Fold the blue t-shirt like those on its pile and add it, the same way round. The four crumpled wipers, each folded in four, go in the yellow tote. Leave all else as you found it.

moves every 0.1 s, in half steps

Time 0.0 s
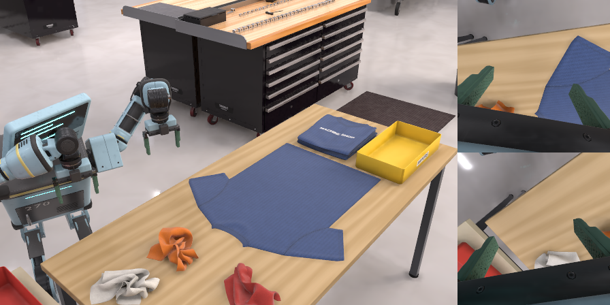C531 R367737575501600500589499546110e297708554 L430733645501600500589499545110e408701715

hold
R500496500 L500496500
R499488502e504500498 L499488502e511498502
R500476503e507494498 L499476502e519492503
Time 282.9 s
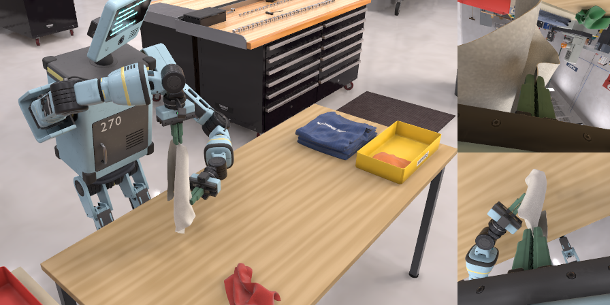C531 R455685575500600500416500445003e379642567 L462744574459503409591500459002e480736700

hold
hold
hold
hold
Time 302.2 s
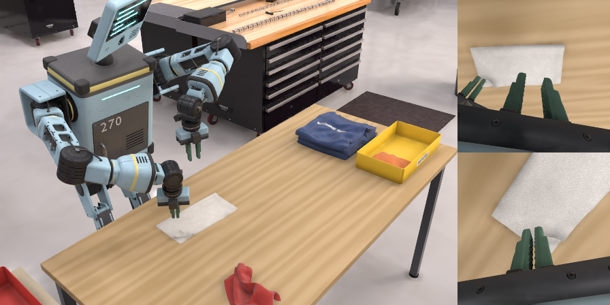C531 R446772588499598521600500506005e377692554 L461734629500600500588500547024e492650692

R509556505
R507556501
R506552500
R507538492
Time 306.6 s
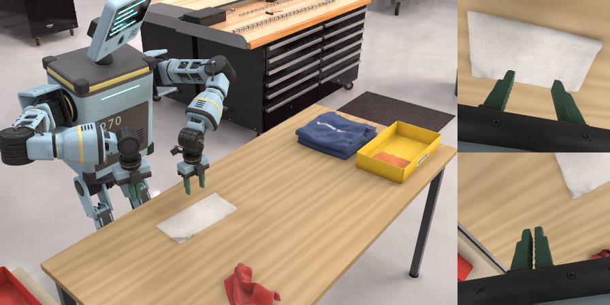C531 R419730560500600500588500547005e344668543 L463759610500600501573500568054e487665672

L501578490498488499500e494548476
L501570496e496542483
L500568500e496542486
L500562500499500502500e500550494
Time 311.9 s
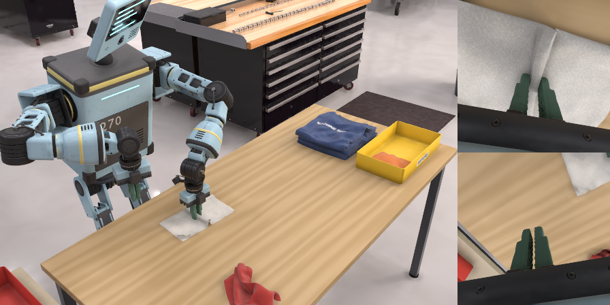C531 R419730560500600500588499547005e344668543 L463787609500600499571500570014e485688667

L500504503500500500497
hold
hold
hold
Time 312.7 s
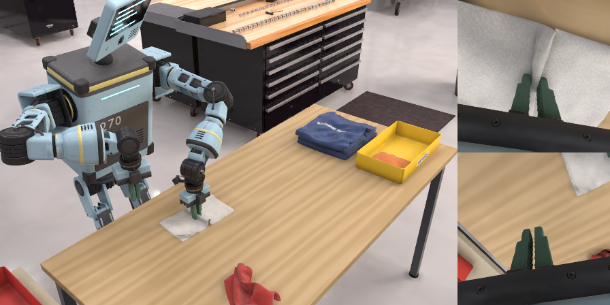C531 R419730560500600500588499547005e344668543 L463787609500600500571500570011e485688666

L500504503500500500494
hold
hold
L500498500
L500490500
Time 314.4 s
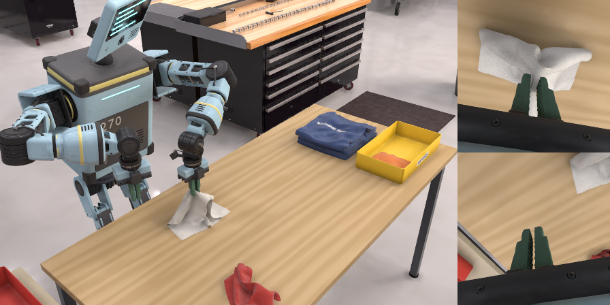C531 R419730560500600500588500547005e344668543 L463758609500600500572500570011e488669672

L500444500
L500444500
L500444500
L502448501
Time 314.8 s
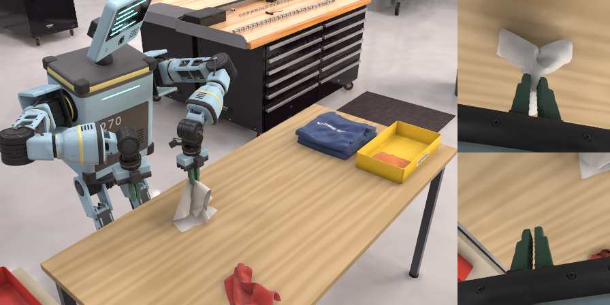C531 R419730560500600500588499547005e344668543 L463746609500600500571500570011e488663674

L500458500
L500470500
L500484500
L500494500
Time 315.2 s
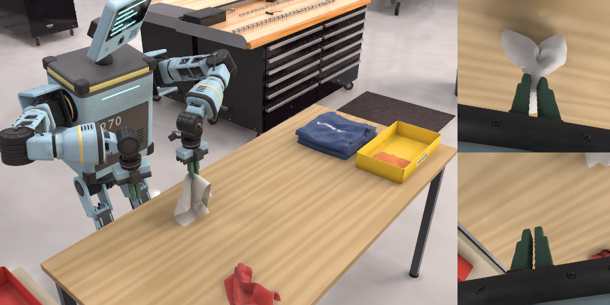C531 R419730560500600500588499547005e344668543 L463741609500600500572500570011e488660676

hold
hold
hold
hold
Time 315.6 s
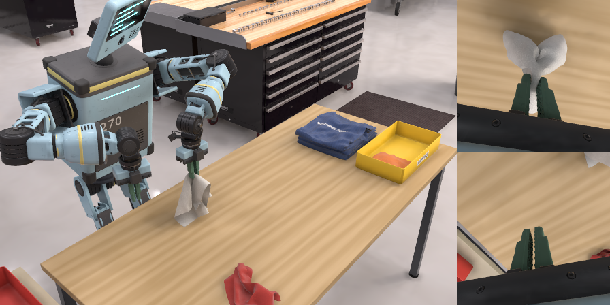C531 R419730560500600500588499547005e344668543 L463741609500600500572500570011e488660676

hold
hold
hold
hold
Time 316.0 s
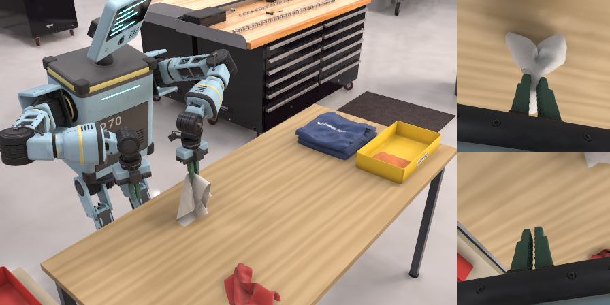C531 R419730560500600500588499547005e344668543 L463741609500600500572500570011e488660676

hold
hold
hold
hold
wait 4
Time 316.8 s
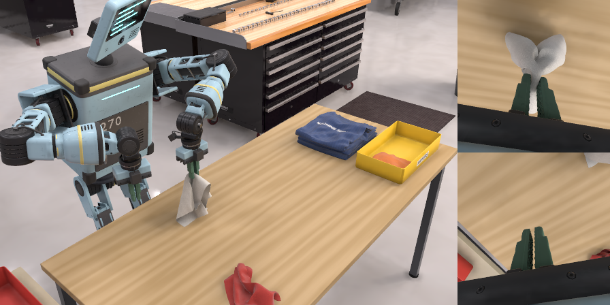C531 R419730560500600500588499547005e344668543 L463741609500600500572500570011e488660676

R501500498500500500540
R510500495504504498540
R521500492510512495540
R532502485515518492540
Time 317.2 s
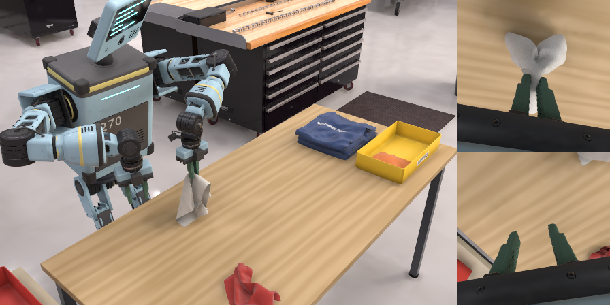C531 R422730559503600505591495542050e344669543 L463741609500600500572500570011e488660676

R540506482521522489540
R543508482522526487533
R541508483522526487500
R542508486522526487500e507516501
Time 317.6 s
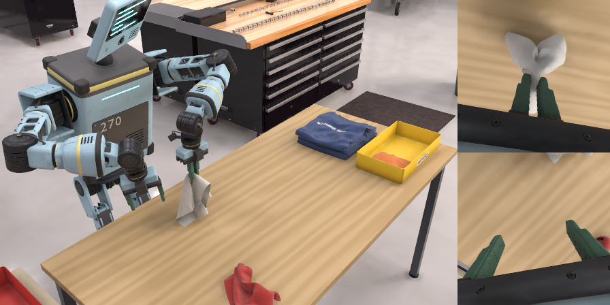C531 R431731555514597520596481523090e346673542 L463741609500600500572500570011e488660676

R540510488522526487500e507516501
R539510489522526487500
R535514491523524489500
R528510495527518494500
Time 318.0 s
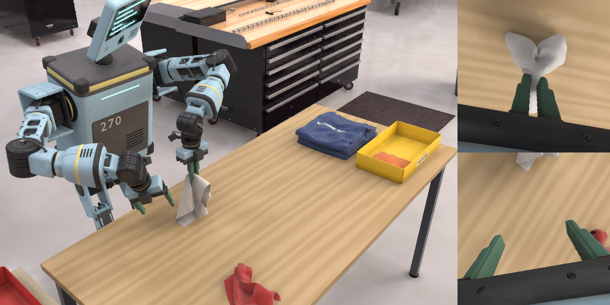C531 R439734553527591532596471501090e347678542 L463741609500600500572500570011e488660676

R521508500531512501500
R519508503534508503500
R516510503534508503500
R516512503534508503500
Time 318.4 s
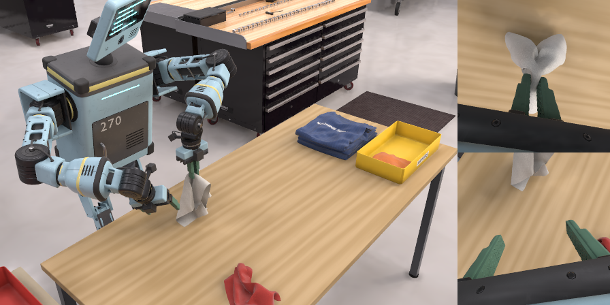C531 R442736553528581552596475488090e352684543 L463741609500600500572500570011e488659676

R514512502534508503500
R516512503534508503500
R516514503534508503500
R517516505534508503500
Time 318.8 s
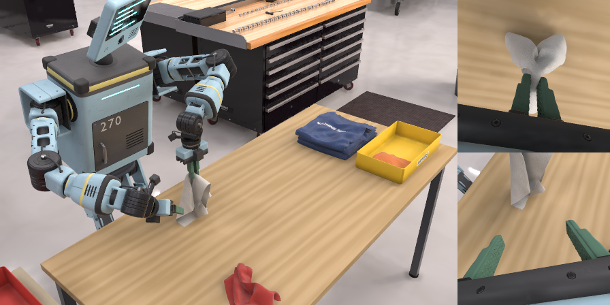C531 R446739553530566569595481476090e358692546 L463741609500600500572500570011e488659676

R516516503534508503500
R516516503534508506500
R514516505534508506500
R514518505534508503500
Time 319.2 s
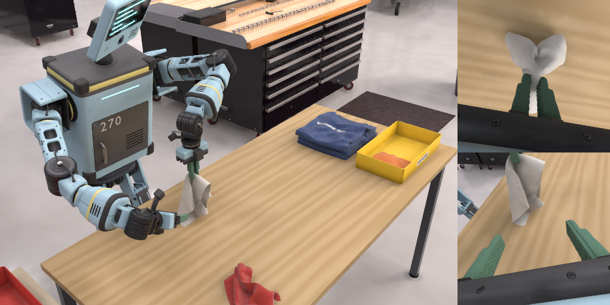C531 R449742554533547582594492467090e367700550 L463741609500600500572500570011e488659676

R516518503533506502500
R513514503527506503500
R509510505519504503500e545518534
R502506501510502504500e525508520
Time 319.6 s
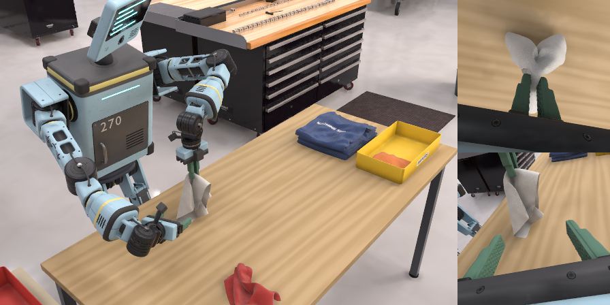C531 R451745555535532588593500463090e379706559 L463741609500600500572500570011e488659676

hold
hold
hold
hold
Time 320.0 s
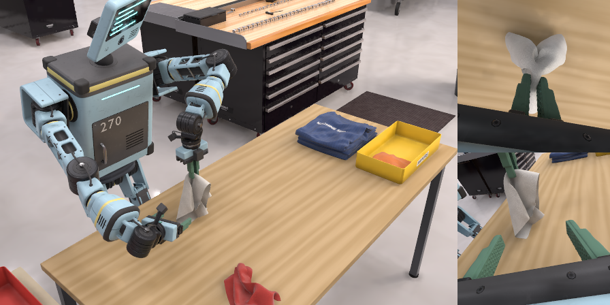C531 R451745555535531588593500463090e380706559 L463741609500600500572500570011e488660676

hold
hold
hold
hold
R500500500498500499500
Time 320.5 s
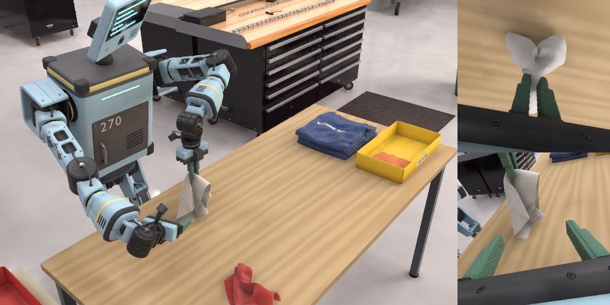C531 R451745555535532588593500463090e380706559 L463741609500600500572500570011e488660676

R497498497493500496500 L497500503500498500500
R491494492484500497500 L491500508e497492500
R482490490476500494500 L485502511500498500500e496490499
R480486490468500494500 L481504515500496500500
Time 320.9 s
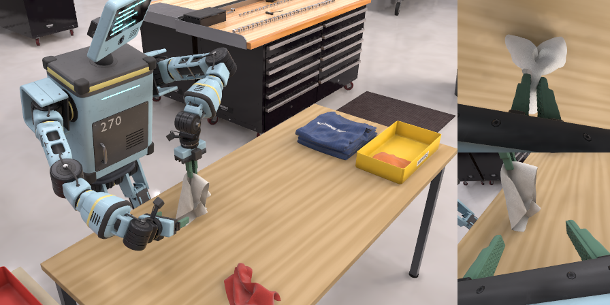C531 R449743553536542583593492464090e370703552 L460741611500600500570500571011e488658676

R478486489464500492500 L481506518
R480486490463500491500 L481504518500498500500
R481488491464500490500 L480508517502496501500
R481486494465498491500 L481510515
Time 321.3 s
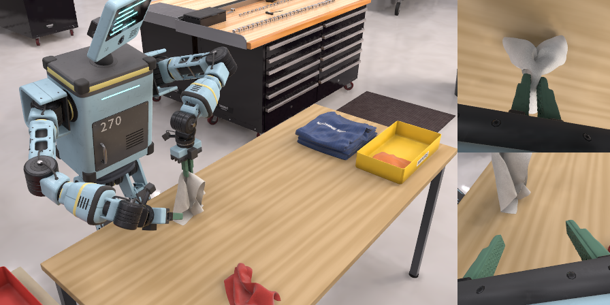C531 R444741551539561569592477468090e355696545 L456742615500600500568500573011e488658677

R481488494464498492500 L481510515500498500500
R484488497464500492500 L481510518500496500500
R484490500467500492500 L481510518
R485490502467496495500 L480512517500498500500
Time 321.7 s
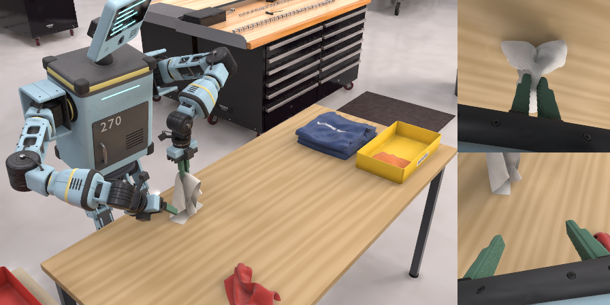C531 R441738551542575551591465476090e344689542 L452745618500600500567500574011e488658677

R485490505469488499500 L478516518
R482490511470480503500 L476522521e497498495
R478490516472476507500e506466500 L475528523
R480488517474476509500e507464501 L473530522
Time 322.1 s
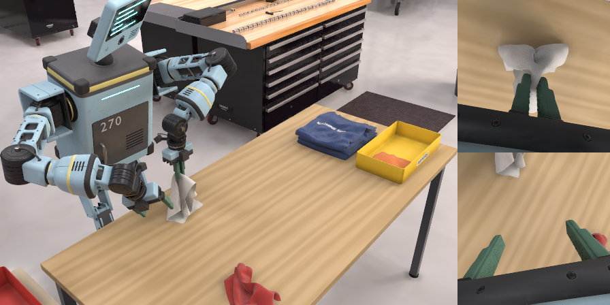C531 R437736554533586539594465497090e342683542 L447750623500600500567500575011e488658676

R480488517474476509500 L476532521
R480496520474476509500 L476536521
R480494520472476507500 L477534520
R481494518472476507500 L477534520
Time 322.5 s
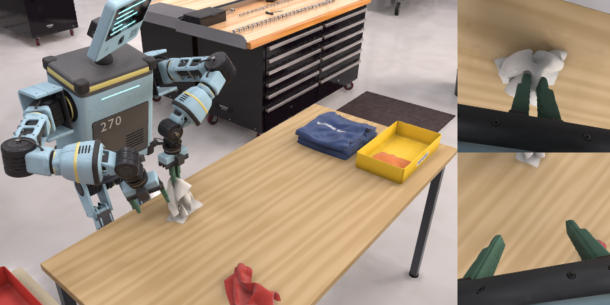C531 R433734558522594525594473521090e344677542 L442757627500600500567500575011e487661674

R480496520474476509500 L477538520
R480500523478474510500 L478542518
R482500524479472511500 L478544518
R482500524481472513500 L478546518e493526481
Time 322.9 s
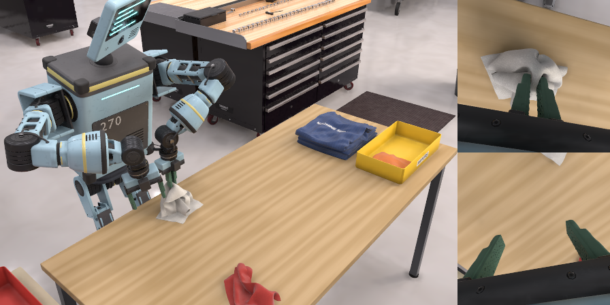C531 R429734563510599512589485542090e347673543 L437766632500600501567500575011e487667670

R482500524481470513500 L480546517e493526481
R483500522482472511500 L482544514e493530483
R490498518485476508500 L487538512e496528489
R492498515489484506500 L492528506e497520492
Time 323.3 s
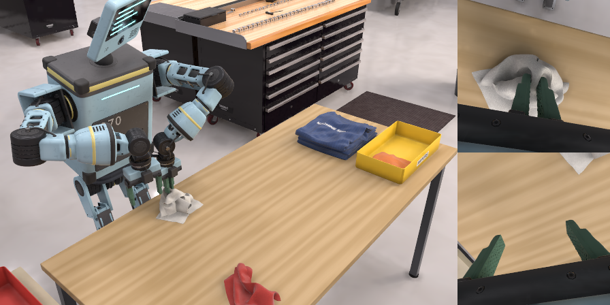C531 R426734567502600501580498560090e351670544 L434775635500600501567499575011e485673667

R496502507495492506500 L496516505
R499500502
hold
hold
hold
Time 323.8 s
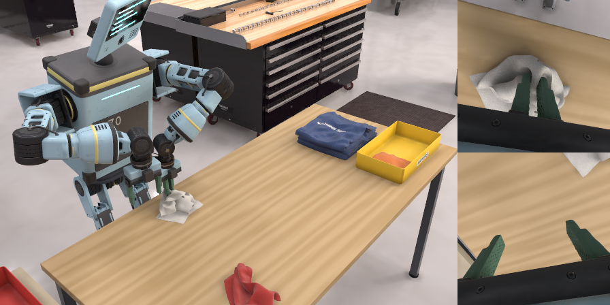C531 R426734568500600500579500561090e353669544 L434776635500600501567499575011e485674666

hold
L500500500500500500529
hold
hold
hold
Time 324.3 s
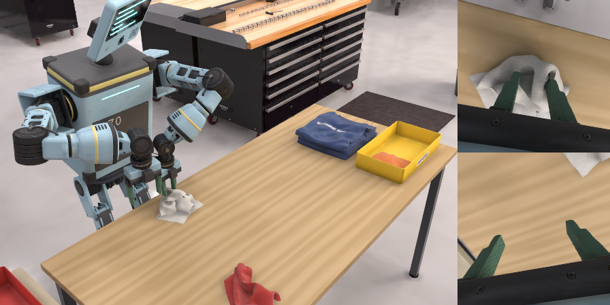C531 R426734568500600500579500561090e353669544 L434776635500600501567499575040e485674666

hold
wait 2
L501486498500500500540
L501470498499500502540
L503452500499500502540
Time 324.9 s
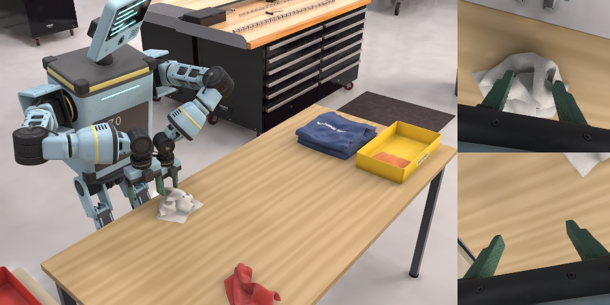C531 R426734568500600500579500561090e353669544 L434773635500600500567500575064e485672667

L505442504500502500540
L509432505500506500531e504444525
L516424506500512500500
L532420506500516500500
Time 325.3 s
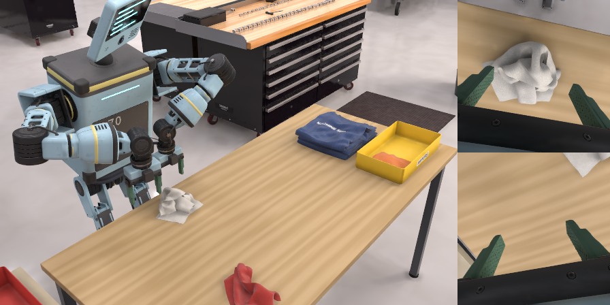C531 R426734568500600500579500561090e353669544 L436759636499600499570501571109e487661673

L546420511501518498500
L555420514501518498500
L558422513501516498500
L558424513502514501500
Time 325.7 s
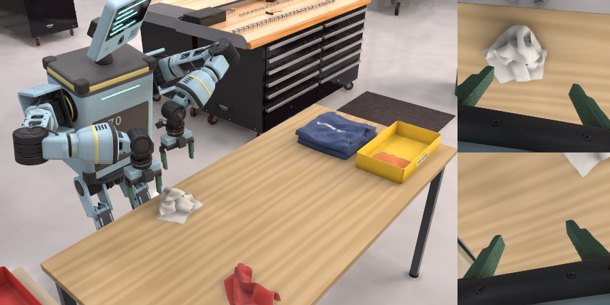C531 R426734568500600500579500561090e353669544 L447742638500600499579500562109e491651689

L556426512502512501500e509470572
L546440508501510498500
L532456506501508498500
L517478505
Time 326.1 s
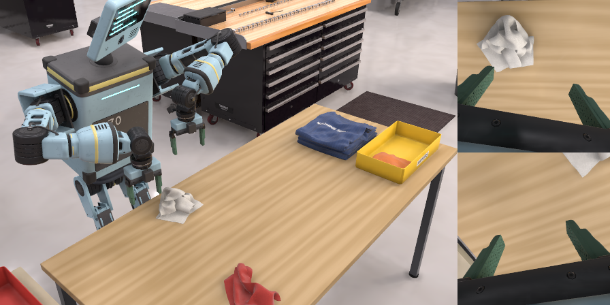C531 R426734568500600500579500561090e353669544 L456728640500600500584500555109e493646701

hold
hold
hold
R507510514500506500460 L503502503500506500460
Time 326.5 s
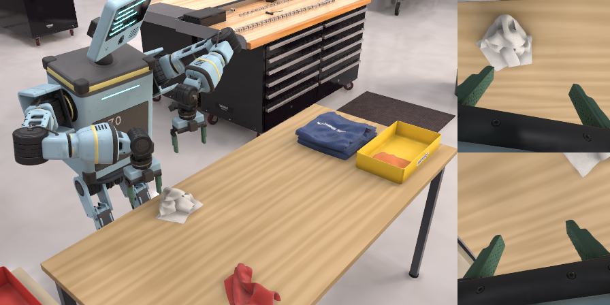C531 R426734568500600500579500561089e353669544 L457728640500600500584500554108e493646702

R515520532500516500460 L509504508500512500460
R524532548500526500460 L516508512500520500460
R529538558498532499463e549508514 L519510514500524500460
R531542559498536499500e554510518 L520512517500526500460
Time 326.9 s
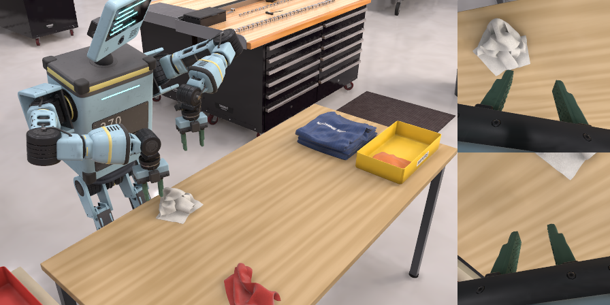C531 R431742578500600500590500544033e361671546 L461730643500600500591500541051e495648705

R528542556500536500500e552516519 L518512516500528500500
R526540552500536500500 L518510513500528500500
R523544550500536500500 L518512513501526498500
R523542544501536498500 L518510513501526498500
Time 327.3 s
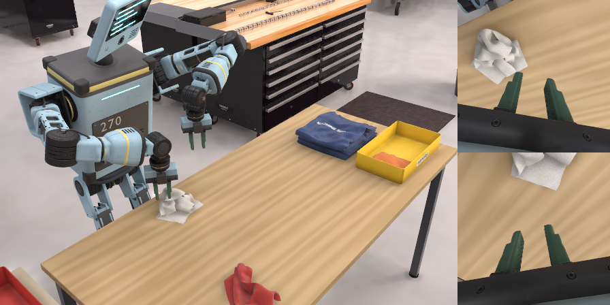C531 R437751589500600500598500518032e372675551 L464732646500600500598500522032e497651710

R519542538501536498500 L516510512500528500500
R515542534500534500500 L518512510500530500500e504508517
R515544532500530500500 L518514510500530500500e502504515
R515546532500524500500 L518512510500532500500e504510514
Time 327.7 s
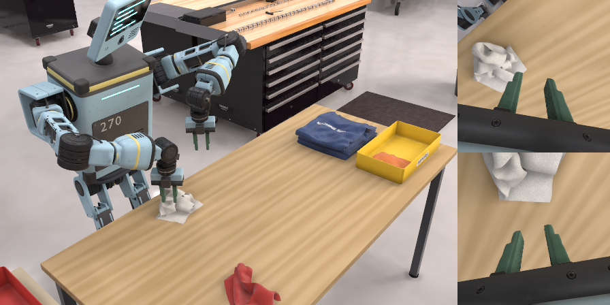C531 R441760597500600500600500494032e379681555 L468734648500600499600500499032e498653713

R513550530500520500500 L518514510502534501500e507516517
R512552529498520499500 L520516510502536501500e505518512
R512548526498520499500 L520514507500536500500e504512514
R509552524500520500500 L517516507500536500500
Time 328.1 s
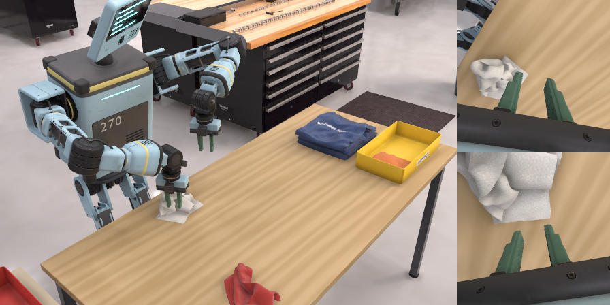C531 R443771603500600500598500479032e385687559 L472738650500600500596500473032e499657716

R507548517500520500500 L517514505500534500500
R505538510501516498500 L514510505501528498500
R502526504501510498500 L509508502501520498500
R499514502 L504504501500510500500
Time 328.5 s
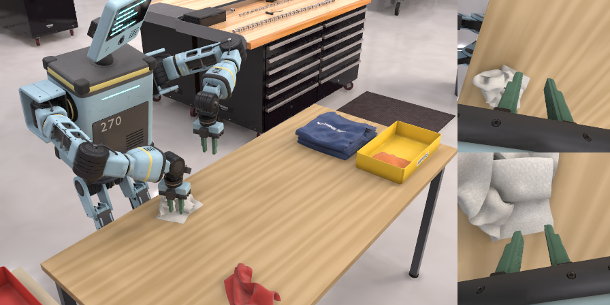C531 R444778605500600500595500469032e387693561 L475740651500600500589500455032e500659718

hold
L500500500
hold
R500502500
R501504498500502500500
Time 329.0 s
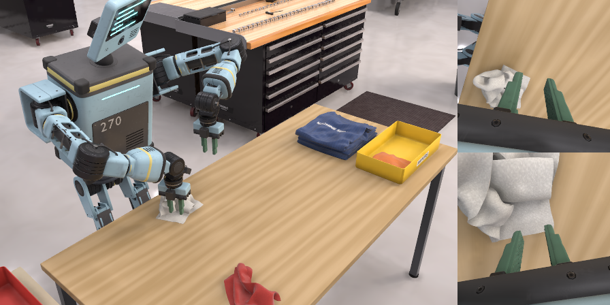C531 R444779605501600500595500469032e387694562 L475740651500600500589500455032e500659718

R501510498
R501514498
R501518498
R503520497
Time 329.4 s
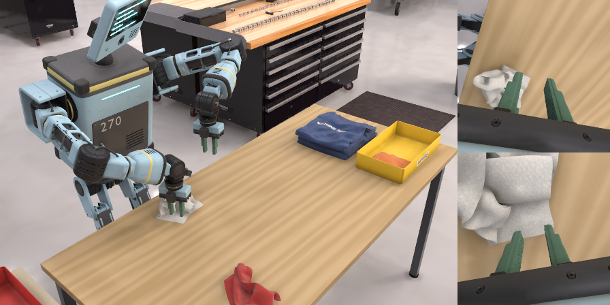C531 R445781604500600500595500468032e388695562 L475740651500600500589500455032e500659718

R503520497
R503520497
R501520498499500502500
R501516498
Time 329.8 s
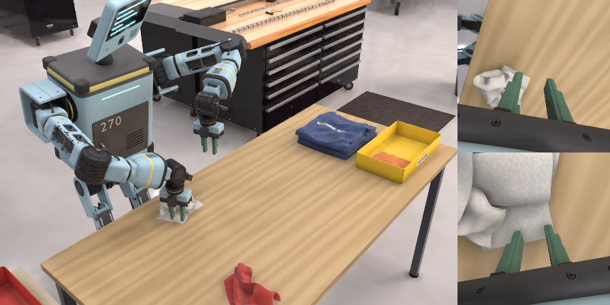C531 R445786604500600500595500468032e388698563 L475740651500600500589500455032e500659718

R501510498
R501506498
hold
hold
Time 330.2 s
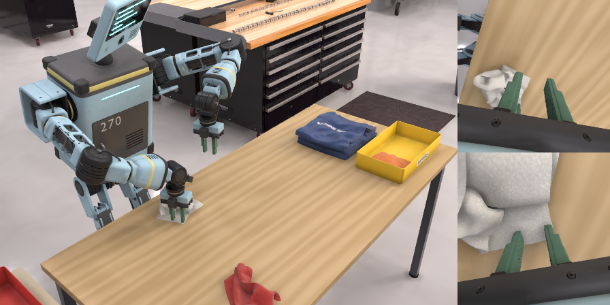C531 R445787603500600500595500468031e388699564 L475740651500600500589500455032e500659718

hold
R500506500
R500508500
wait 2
R500510500500502500497
hold
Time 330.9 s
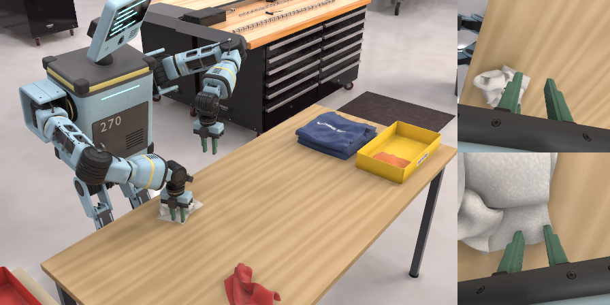C531 R446787603501600499595499468029e388699564 L475740651500600500589500455032e500659718

R497508500502500501497
hold
R497508500502500501497
hold
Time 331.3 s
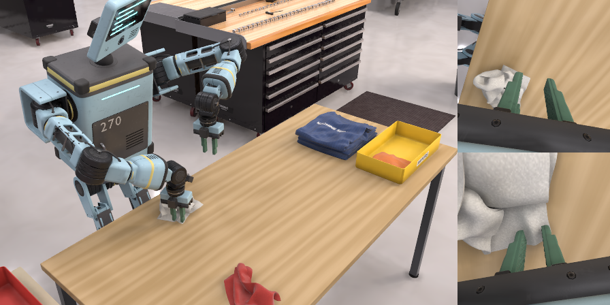C531 R446787603501600500595499468024e388699564 L475740651500600500589500455032e500659718

R497508500499500502497
hold
R497508500502500501497
R497508500502500501500
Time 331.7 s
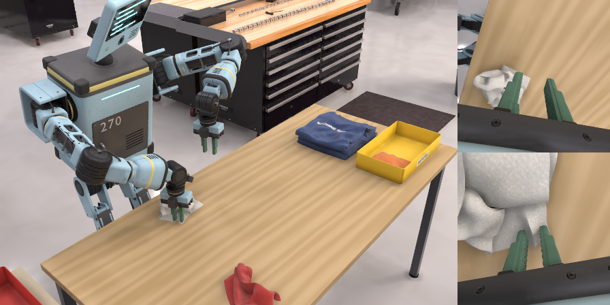C531 R446787603501600500595499468019e388699564 L475740651500600500589500455032e500659718

R497510500500500500497
hold
R497508500500500503497
hold
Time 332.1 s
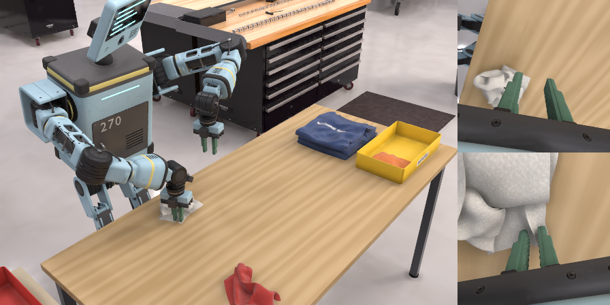C531 R446787604500600500595500468014e388699564 L475740651500600500589500455032e500659718

R498510499500500500497
hold
R496508499502500501497
hold
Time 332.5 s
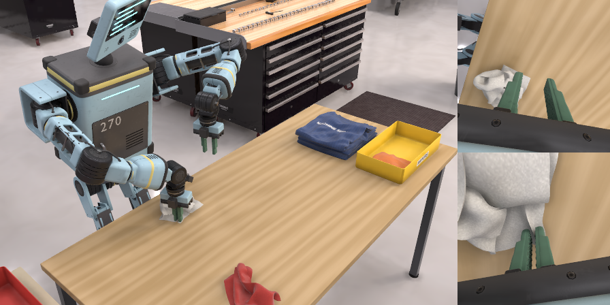C531 R446787603500600500595500468007e388699564 L475740651500600500589500455032e500659718

R498510499500500500497 L501500498
hold
hold
hold
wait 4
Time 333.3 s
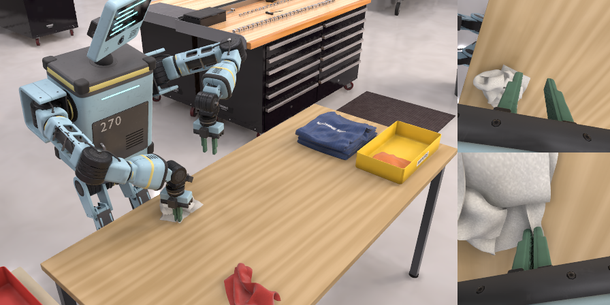C531 R446787603501600500595499468003e388699564 L475740651500600500589500455032e500659718

R498502496500504503500 L500508494500506500500
R497494492500508503500 L496516489500514500500
R496488486500510500500 L490526484500518500500
R496482483500508500500 L486532480500516500500
